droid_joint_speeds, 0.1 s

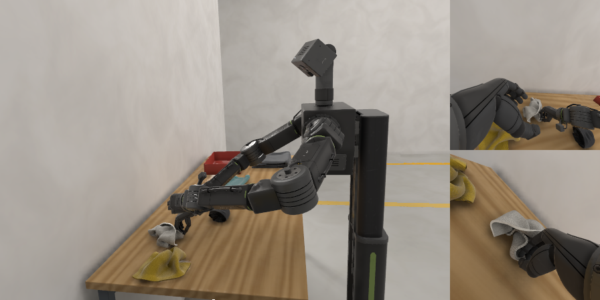R joints 62 3 -98 47 32 -42 70, 635 10 21, 5 0 -100, 99 11 5, 0, tips 12 37 101, 18 49 105, 3 49 104, -11 46 103, -23 48 92. L joints 47 73 -63 101 135 -24 5, 529 241 260, 0 -87 -50, -100 0 0, 52, tips 12 -7 104, 18 -72 105, 3 -71 105, -11 -71 102, -23 -74 92. Torso joints 814. Base. Camera 168 1248 676, 20 -95 -22, -98 -19 -6

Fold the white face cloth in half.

[0.20, 0.17, 0.09, 0.43, 0.09, -0.33, -0.06, 1.00, 0.000, 0.000, 0.000, 0.000, 0.000, 0.000, 0.000, 0.000, 0.000, 0.000, 0.000, 0.000, 0.000, 0.000, 0.000, 0.00, 0.00, 0.00, 0.00, 0.00, 0.00, 0.00, 0.36, 0.000, 0.000, 0.000, 0.000, 0.000, 0.000, 0.000, 0.000, 0.000, 0.000, 0.000, 0.000, 0.000, 0.000, 0.000, 0.000, 0.000, 0.000, 0.00]
